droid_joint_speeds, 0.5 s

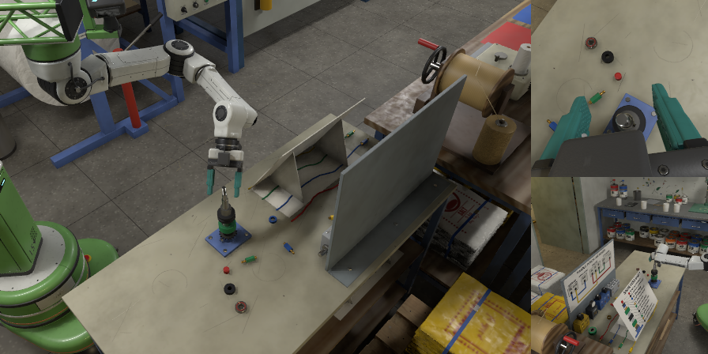R joints -43 79 100 100 -112 -54 57, 748 -218 240, -14 -66 -74, -98 20 0, 68. Torso joints 499. Base. Camera 792 -1134 1231, 6 70 -72, 100 -8 0

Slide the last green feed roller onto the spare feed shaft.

[0.35, 0.45, -0.06, -0.07, 0.17, 0.22, -1.05, 0.19, 0.003, 0.000, 0.000, 0.000]
